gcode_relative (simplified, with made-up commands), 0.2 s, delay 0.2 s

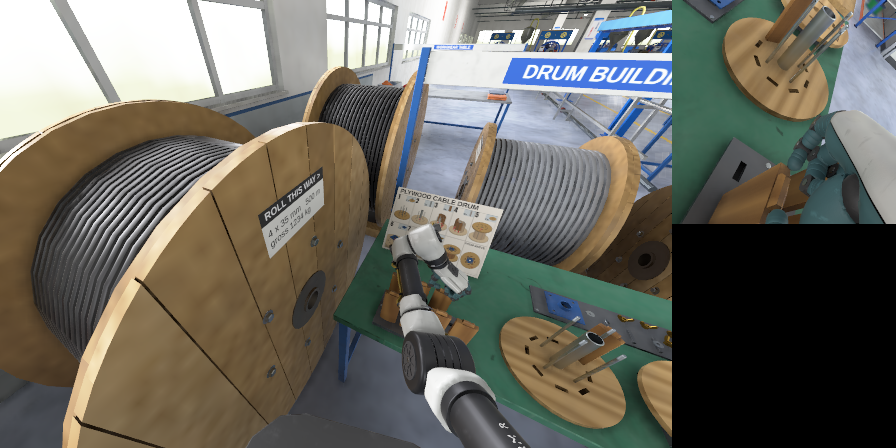R 552 -236 951, 0 0 -100, -27 -96 0, 21, tips 17 22 107, 17 72 108, 6 44 74, -10 40 66, -22 40 59. Base. Head 12 39. Camera 77 15 1564, 76 16 -63, 21 -98 0

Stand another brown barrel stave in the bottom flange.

G91 G1 X0.0 Y-0.5 Z-1.3 A0.0 B0.0 C0.0 S21.0
